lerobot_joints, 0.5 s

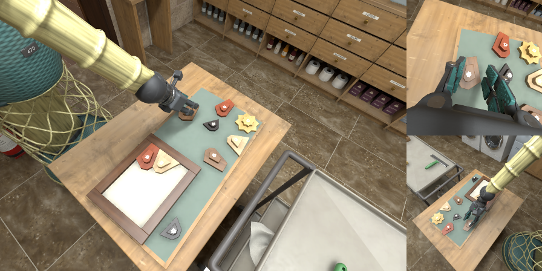R joints 134 4 23 107 -129 14 -105, 753 79 85, 23 55 -80, 92 -39 0, 46. Torso joints 595. Camera 945 -375 676, -13 51 -85, 93 36 7
{"j1.pos": 134.4, "j2.pos": 4.1, "j3.pos": 23.5, "j4.pos": 107.1, "j5.pos": -128.7, "j6.pos": 14.1, "j7.pos": -105.2, "grip.pos": 41, "t1.pos": 594.7}

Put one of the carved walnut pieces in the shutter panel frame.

{"j1.pos": 132.3, "j2.pos": 4.5, "j3.pos": 25.2, "j4.pos": 106.5, "j5.pos": -128.5, "j6.pos": 12.5, "j7.pos": -106.7, "grip.pos": 41, "t1.pos": 594.7}
